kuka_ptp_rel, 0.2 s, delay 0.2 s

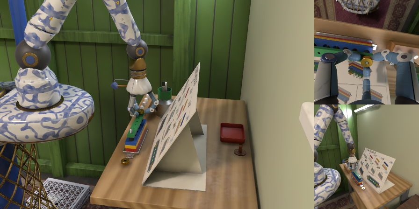R joints -18 28 6 130 -7 21 -39, 384 139 83, 2 1 -100, 37 93 2, 33, tips 0 -25 133, 21 12 132, -21 12 132. Torso joints 577. Base. Camera 647 -1020 669, -15 89 -42, 99 17 0

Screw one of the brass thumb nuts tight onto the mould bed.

PTP_REL {A1 4.40, A2 0.63, A3 4.79, A4 0.04, A5 -5.66, A6 0.52, A7 -18.97}
GRIP(33.4)
